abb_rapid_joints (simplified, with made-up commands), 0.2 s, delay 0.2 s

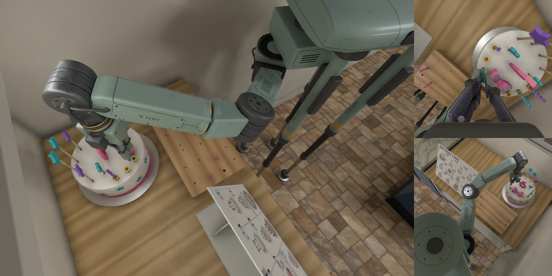R joints -63 112 74 65 75 113 104, 733 267 1073, -1 0 -100, 93 -38 -1, 7. Torso joints 610. Base. Camera 553 539 1591, -9 -46 -88, -99 16 1
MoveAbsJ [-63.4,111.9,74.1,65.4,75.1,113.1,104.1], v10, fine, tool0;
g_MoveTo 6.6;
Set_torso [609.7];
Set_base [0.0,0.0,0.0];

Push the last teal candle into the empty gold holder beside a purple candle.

MoveAbsJ [-60.9,111.2,76.2,60.1,77.7,112.0,108.1], v150, fine, tool0;
g_MoveTo 0.0;
Set_base [0.1,0.0,0.0];
